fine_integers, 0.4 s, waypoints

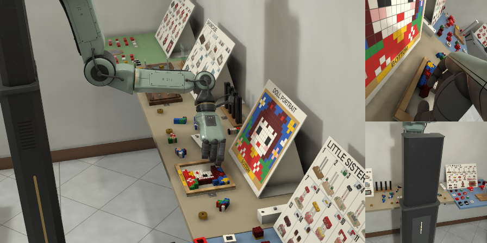R 449 -206 32, -11 -1 -99, -8 -100 2, 21, tips 22 29 129, 23 84 130, 8 52 89, -13 48 79. Base. Camera -58 -1732 940, 23 87 -43, 96 -28 -5
44850,-20552,3238,31183,-1273,-1682,2057,2195,2851,12915,2255,8395,13018,776,5242,8888,-1329,4847,7922,0,0,0

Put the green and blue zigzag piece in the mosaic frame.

50358,-6497,3637,31022,2656,-1074,2075,2191,2864,12915,2252,8402,13012,736,5265,8928,-1329,4818,7933,8,1,0
